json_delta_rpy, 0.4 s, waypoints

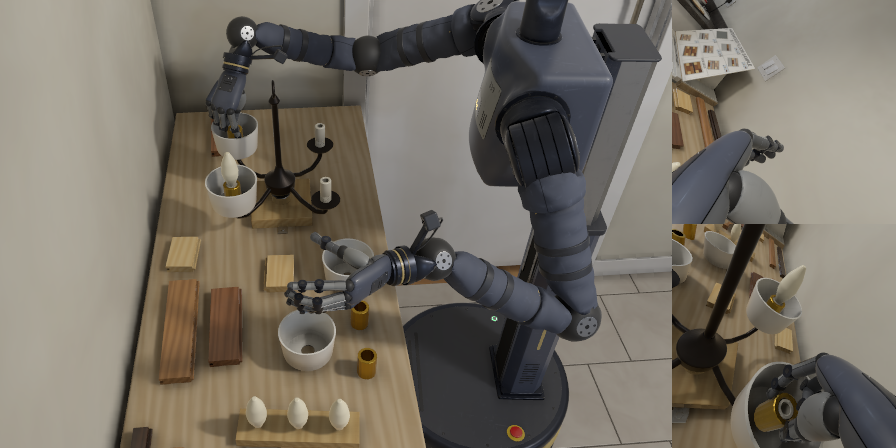R 651 -149 993, 0 0 -100, 34 94 0, 7, tips -2 31 125, 32 61 125, 7 45 69, -10 41 63, -21 41 57. L 451 387 1130, 96 -25 13, -25 -97 -1, 96, tips 15 12 123, 21 -106 124, 4 -106 125, -13 -107 122, -28 -104 102. Base. Camera 389 1093 1894, 2 -72 -69, -100 -3 0

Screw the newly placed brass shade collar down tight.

{"right": {"position": {"x": 0.0, "y": 1.0, "z": -0.3}, "grip": 0.00, "thumb": {"thumb_x": 17.6, "thumb_y": 12.1, "thumb_z": -2.5}, "index": {"index_x": -9.6, "index_y": -12.6, "index_z": -5.2}, "middle": {"middle_x": 0.0, "middle_y": 0.0, "middle_z": -0.8}, "ring": {"ring_x": -0.1, "ring_y": 0.0, "ring_z": -0.4}, "little": {"little_x": 0.4, "little_y": 0.0, "little_z": 0.1}}, "left": {"position": {"x": 0.1, "y": 0.3, "z": -0.1}}, "base": {"forward": 0.3, "left": 0.0, "turn_left": 0.0}}
